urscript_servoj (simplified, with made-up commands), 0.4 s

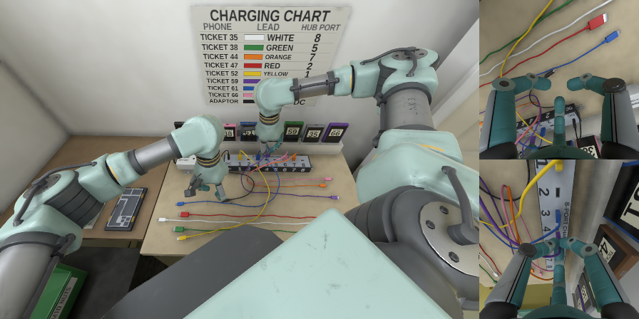R joints 100 65 -116 113 111 -94 141, 425 -388 93, 0 -12 -99, 46 -88 11, 1, tips 0 -7 147, 7 4 147, -8 5 147. L joints 74 -8 -84 90 115 -121 17, 388 -144 85, 0 0 -100, 51 86 0, 28, tips 0 22 132, 20 -11 132, -20 -10 132. Torso joints 487. Base. Head -33 50. Camera 91 -45 598, 54 -35 -77, -54 -84 0
right: servoj([1.7489, 1.1258, -2.0173, 1.9800, 1.9309, -1.6398, 2.4543])
right: rq_move(254)
right: set_thumb([0.000, -0.007, 0.147])
right: set_index([0.007, 0.004, 0.147])
right: set_middle([-0.008, 0.005, 0.147])
left: servoj([1.2876, -0.1404, -1.4743, 1.5703, 2.0068, -2.1080, 0.2882])
left: rq_move(204)
left: set_thumb([0.000, 0.022, 0.132])
left: set_index([0.020, -0.011, 0.132])
left: set_middle([-0.020, -0.010, 0.132])
set_torso([0.487])
set_base([0.000, 0.000, 0.0000])
set_head([-0.5748, 0.8727])

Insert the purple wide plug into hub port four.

right: servoj([1.7160, 1.1339, -2.0152, 1.9858, 1.8753, -1.5931, 2.4847])
right: rq_move(251)
right: set_thumb([0.000, 0.006, 0.140])
right: set_index([-0.011, -0.006, 0.135])
right: set_middle([0.007, -0.005, 0.135])
left: rq_move(205)
left: set_index([0.020, -0.010, 0.132])
set_base([0.000, 0.000, 0.0002])
set_head([-0.5738, 0.8727])
